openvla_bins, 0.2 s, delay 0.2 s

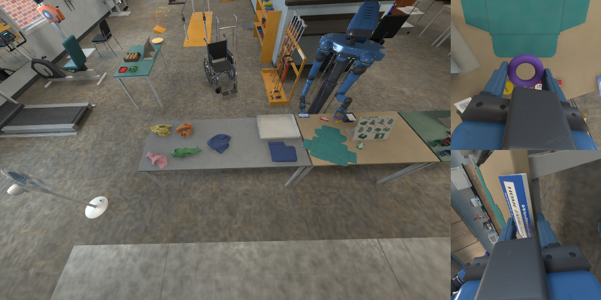R 1100 -519 2175, 3 100 -5, 2 5 100, 42. L 1380 -398 1895, -4 72 69, -83 -41 38, 65. Base. Camera 1589, -4 -54 -84

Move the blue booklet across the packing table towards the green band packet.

128 128 128 128 128 128 0 128 128 128 128 128 128 151 128 128 128
